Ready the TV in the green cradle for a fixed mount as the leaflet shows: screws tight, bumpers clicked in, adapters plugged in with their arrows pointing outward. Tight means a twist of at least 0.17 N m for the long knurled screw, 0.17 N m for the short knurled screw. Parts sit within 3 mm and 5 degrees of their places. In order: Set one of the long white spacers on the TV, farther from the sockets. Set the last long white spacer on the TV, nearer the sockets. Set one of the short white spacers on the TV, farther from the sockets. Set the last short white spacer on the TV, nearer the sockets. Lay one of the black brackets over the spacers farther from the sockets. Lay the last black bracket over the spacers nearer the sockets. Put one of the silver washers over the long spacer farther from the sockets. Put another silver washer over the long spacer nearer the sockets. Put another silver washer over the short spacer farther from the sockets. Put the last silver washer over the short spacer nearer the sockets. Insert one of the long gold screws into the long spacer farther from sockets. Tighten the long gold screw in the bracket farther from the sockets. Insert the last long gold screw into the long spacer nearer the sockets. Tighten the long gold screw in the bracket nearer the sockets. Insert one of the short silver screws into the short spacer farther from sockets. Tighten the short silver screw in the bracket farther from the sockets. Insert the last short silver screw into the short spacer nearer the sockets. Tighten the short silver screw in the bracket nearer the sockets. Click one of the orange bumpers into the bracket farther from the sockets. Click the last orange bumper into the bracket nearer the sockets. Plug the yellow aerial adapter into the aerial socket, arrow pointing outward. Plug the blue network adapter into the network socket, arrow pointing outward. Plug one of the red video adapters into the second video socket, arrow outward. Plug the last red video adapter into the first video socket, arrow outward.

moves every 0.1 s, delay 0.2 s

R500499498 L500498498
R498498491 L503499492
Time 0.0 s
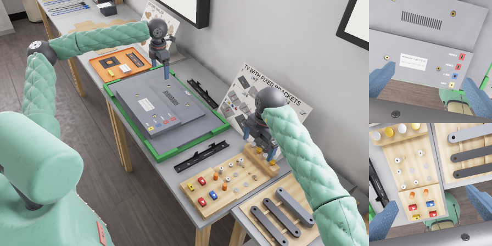C544 R566689417500600500554500416110e586651292 L473688535500600500554500416110e350652515

R497497479 L508500481
R496495464 L513500468
R493494452 L518501458
R492494445 L522502452e522488504
R492495443 L523503450
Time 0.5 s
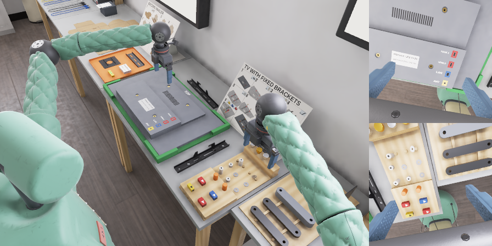C544 R565688406500600500554500416110e586651284 L478689526500600500554500416110e352652516

R492495444e495502453 L523503451
R492494444e493503450 L523504450
R492494444e491505451 L523504450
R492495443e488505451 L523504450
R492494443 L523503449
